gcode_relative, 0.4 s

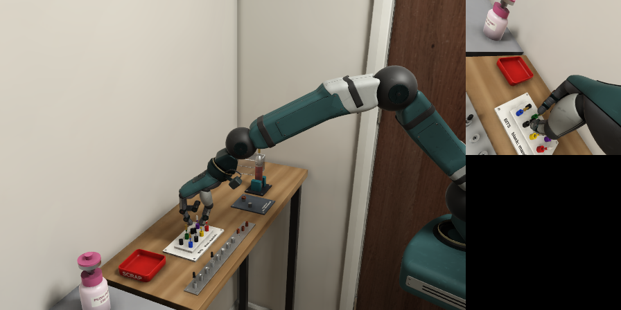R 576 414 77, 0 0 -100, 79 61 0, 5, tips 15 32 124, 15 61 125, 6 43 73. Camera -141 1071 661, 62 -69 -39, -74 -67 0

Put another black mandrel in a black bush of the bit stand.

G91 G1 X-59.8 Y23.5 Z-0.1 A0.1 B-0.2 C5.3 S7.9
M100 (thumb) -0.1 -1.5 0.0
M100 (index) 0.1 2.0 0.0
M100 (middle) 0.0 -0.5 1.6
